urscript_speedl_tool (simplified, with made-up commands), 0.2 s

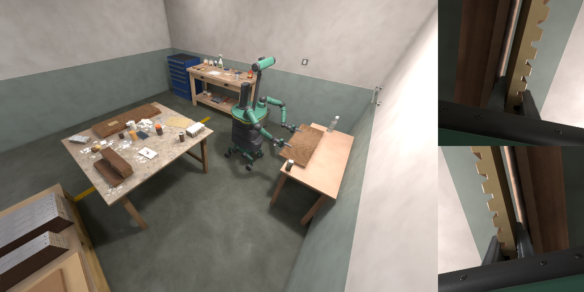R 890 1318 1443, 77 2 -64, -2 100 1, 17. L 1144 1321 1753, 77 2 -64, 2 -100 0, 18. Base. Camera 2123, 0 67 74, 100 0 0

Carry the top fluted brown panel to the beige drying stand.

right: speedl(in_tool([-0.001, 0.062, 0.068, -0.07, 0.03, 0.03]), a=5)
right: rq_move(254)
left: speedl(in_tool([0.004, -0.061, 0.072, 0.06, -0.01, 0.02]), a=5)
left: rq_move(254)
set_base([0.000, 0.000, 0.00])
